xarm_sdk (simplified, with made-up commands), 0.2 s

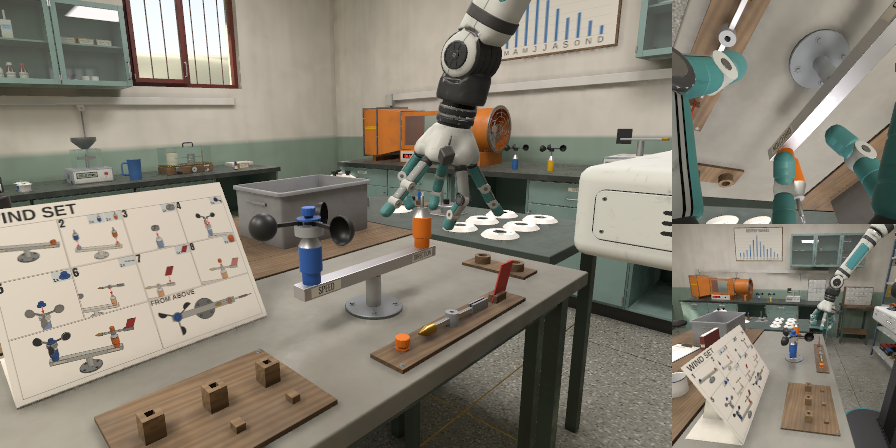R 483 22 228, 26 2 -97, 92 -30 24, 73, tips 0 -52 147, 111 -36 131, 24 33 147, -24 33 147, -111 -36 131. Base. Camera -9 616 380, 77 -60 -22, -62 -79 -3
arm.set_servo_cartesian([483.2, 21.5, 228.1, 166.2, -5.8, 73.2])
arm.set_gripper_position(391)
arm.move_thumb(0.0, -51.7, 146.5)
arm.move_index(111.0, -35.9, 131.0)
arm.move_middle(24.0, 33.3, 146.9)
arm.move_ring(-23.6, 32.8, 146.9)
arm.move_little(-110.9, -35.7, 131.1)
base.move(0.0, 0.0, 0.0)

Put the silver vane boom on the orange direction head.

arm.set_servo_cartesian([466.2, -1.2, 176.2, 174.7, -0.7, 85.8])
arm.set_gripper_position(282)
arm.move_thumb(0.0, -40.7, 146.5)
arm.move_index(112.8, -36.3, 129.3)
arm.move_middle(17.0, 23.3, 146.9)
arm.move_ring(-16.6, 23.8, 146.9)
arm.move_little(-112.3, -36.6, 129.8)
base.move(0.2, 0.0, 0.0)
